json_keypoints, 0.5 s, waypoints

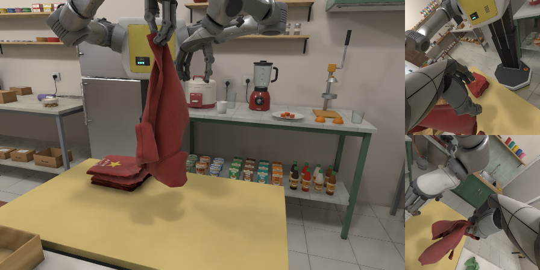R 718 111 503, 0 0 -100, 31 95 0, 0, tips 17 42 135, 26 53 135, 8 54 136, -11 51 132. L 581 204 402, 0 0 -100, 62 79 0, 65, tips 12 -10 134, 25 -92 135, 6 -91 136, -11 -92 131. Base. Camera 1389 186 472, -95 5 -31, 4 100 2
{"right": {"points": [717.3, 111.1, 622.6, 714.4, 101.3, 502.6, 720.7, 120.3, 502.6], "thumb": [17.1, 42.2, 134.9], "index": [25.9, 53.3, 135.4], "middle": [8.1, 53.6, 136.5], "ring": [-11.4, 51.3, 131.5]}, "left": {"points": [581.5, 203.6, 521.9, 607.6, 237.1, 401.9, 555.1, 170.1, 402.0], "thumb": [12.0, -10.3, 134.1], "index": [24.6, -91.7, 135.5], "middle": [6.3, -91.4, 135.7], "ring": [-11.4, -92.5, 131.1]}, "base": [0.0, 0.0, 0.000]}

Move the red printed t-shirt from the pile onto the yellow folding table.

{"right": {"points": [717.2, 111.3, 622.7, 714.4, 101.5, 502.7, 720.6, 120.5, 502.7], "thumb": [21.8, 76.9, 118.0], "index": [19.9, 34.6, 126.4], "middle": [5.4, 41.0, 129.8], "ring": [-11.4, 51.5, 131.5]}, "left": {"points": [571.5, 210.6, 528.3, 599.6, 242.4, 408.3, 548.9, 174.2, 408.4], "thumb": [11.8, -10.4, 134.1], "index": [24.5, -91.6, 135.5], "middle": [6.7, -90.9, 135.6], "ring": [-11.5, -92.5, 131.1]}}
